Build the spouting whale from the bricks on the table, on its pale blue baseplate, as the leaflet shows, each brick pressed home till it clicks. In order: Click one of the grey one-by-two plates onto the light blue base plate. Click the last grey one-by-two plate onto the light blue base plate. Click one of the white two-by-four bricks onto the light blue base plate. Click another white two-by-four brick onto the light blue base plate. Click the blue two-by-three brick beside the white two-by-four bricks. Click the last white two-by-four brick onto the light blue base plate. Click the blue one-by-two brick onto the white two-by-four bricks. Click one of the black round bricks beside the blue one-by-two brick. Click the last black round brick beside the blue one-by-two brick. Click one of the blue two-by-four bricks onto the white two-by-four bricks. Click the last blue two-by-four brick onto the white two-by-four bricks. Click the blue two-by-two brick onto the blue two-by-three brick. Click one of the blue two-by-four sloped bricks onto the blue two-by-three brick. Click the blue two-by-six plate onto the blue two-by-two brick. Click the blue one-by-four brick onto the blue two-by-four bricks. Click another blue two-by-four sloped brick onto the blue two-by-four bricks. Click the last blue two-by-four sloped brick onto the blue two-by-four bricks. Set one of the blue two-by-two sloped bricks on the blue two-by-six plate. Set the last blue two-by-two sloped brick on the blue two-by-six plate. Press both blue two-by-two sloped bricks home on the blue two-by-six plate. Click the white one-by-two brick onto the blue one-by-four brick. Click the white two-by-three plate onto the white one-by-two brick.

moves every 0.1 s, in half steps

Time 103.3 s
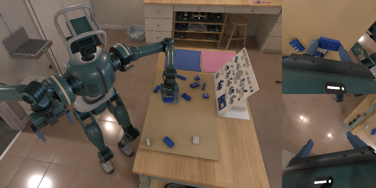C546 R408663356500600499574501567110e340631381 L533734459500600499400500503063e535679536

L537504582503538501500
L523510549502524499500
L510514524500512500500
L502512508
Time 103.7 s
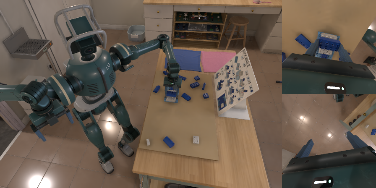C546 R407663356500600499574501567110e340631381 L539736471499600500402500522063e529679546

hold
hold
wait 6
L501500497
hold
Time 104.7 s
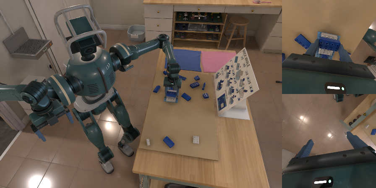C546 R407663356500600499574501567110e340631381 L539736471499600500403499522063e529679546

hold
hold
L500506500499498498500
L500514500
L501518502
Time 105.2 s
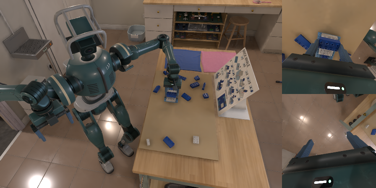C546 R407663356500600499574501567110e340631381 L539738471500600499402500521063e529679546

L501520502499500498500
L501516502
L501514502
L501514502
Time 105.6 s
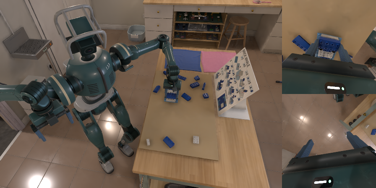C546 R407663356500600499574501567110e340631381 L539741472501600499402501521063e529680547

L501514502
L501508502
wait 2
L502502499
hold
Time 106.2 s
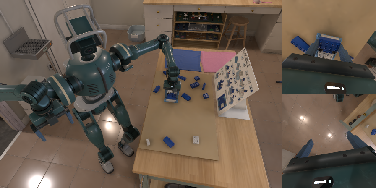C546 R407663356500600499574501567110e340631381 L539743472501600499402501521063e529680547

hold
L500502500
L500506500
L502512499
L502516499
L502520499
L502524499
